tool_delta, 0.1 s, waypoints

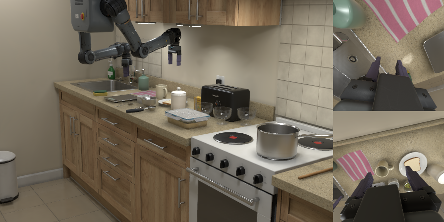R 58 353 2965, 0 100 0, 55 0 -84, 94. L -303 470 3187, 0 100 0, -15 0 -99, 45. Base. Camera 1519, 0 23 97, 100 0 0

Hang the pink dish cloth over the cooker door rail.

R500500500 L524515508500500519497
